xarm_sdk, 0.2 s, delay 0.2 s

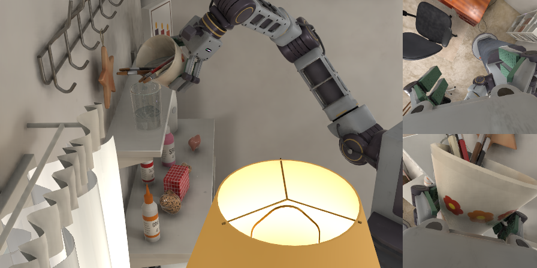R 522 -531 409, 50 -49 -71, -24 -87 43, 98. L 334 255 376, 0 0 -100, 0 -100 0, 112. Camera 1270 422 934, -57 -65 -50, -73 68 -4
right.set_servo_cartesian([521.6, -531.0, 409.2, 148.9, -33.9, 2.9])
right.set_gripper_position(746)
left.set_servo_cartesian([334.1, 254.5, 375.9, -179.9, 0.1, 0.0])
left.set_gripper_position(850)

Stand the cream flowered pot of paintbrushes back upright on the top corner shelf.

right.set_servo_cartesian([521.5, -530.7, 402.5, 150.1, -42.8, 2.5])
right.set_gripper_position(606)
left.set_servo_cartesian([334.3, 255.2, 375.7, -180.0, 0.0, 0.0])
